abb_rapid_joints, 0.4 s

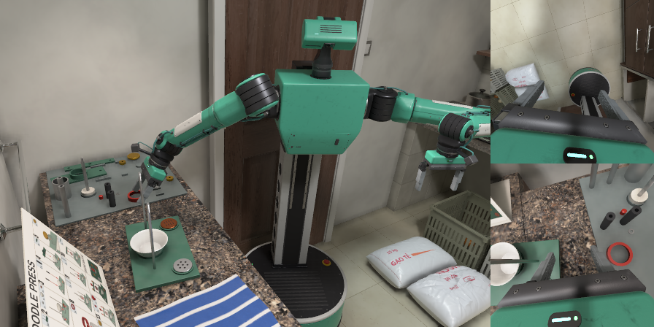R joints 114 2 117 127 130 41 -85, 345 -657 99, 21 -53 -82, -93 -37 1, 72. L joints 84 68 -72 126 96 -101 58, 449 319 188, 0 0 -100, 0 -100 0, 110. Torso joints 685. Base. Camera 1448 -392 814, -88 7 -47, 7 100 3
T_ROB_R: MoveAbsJ [113.7,2.1,117.2,127.1,130.3,40.9,-85.1], vmax, fine, tool0;
T_ROB_R: g_MoveTo 71.7;
T_ROB_L: MoveAbsJ [84.2,68.2,-72.2,126.1,95.5,-101.2,58.1], vmax, fine, tool0;
T_ROB_L: g_MoveTo 110.0;
Set_torso [684.9];
Set_base [0.0,0.0,0.0];

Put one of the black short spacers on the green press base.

T_ROB_R: MoveAbsJ [105.0,10.0,110.9,128.1,147.0,63.7,-104.3], vmax, fine, tool0;
